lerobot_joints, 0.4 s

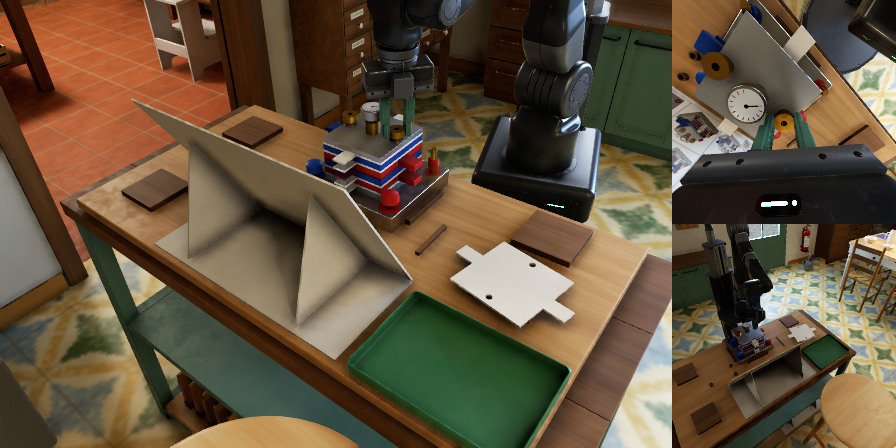R joints 24 18 90 0 72 124, 408 -229 169, 0 0 -100, -52 85 0, 27. Torso joints 328. Base. Camera 1228 34 645, -71 -34 -62, -39 92 -6
{"j1.pos": 24.2, "j2.pos": 17.9, "j3.pos": 90.2, "j4.pos": -0.1, "j5.pos": 72.0, "j6.pos": 124.3, "grip.pos": 25, "t1.pos": 327.5, "forward.pos": 0.0, "left.pos": 0.0, "turn_left.pos": 0.0}

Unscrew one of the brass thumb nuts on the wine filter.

{"j1.pos": 24.2, "j2.pos": 17.9, "j3.pos": 90.1, "j4.pos": -0.2, "j5.pos": 72.0, "j6.pos": 73.4, "grip.pos": 0, "t1.pos": 327.6, "forward.pos": -0.1, "left.pos": -0.1, "turn_left.pos": 0.0}
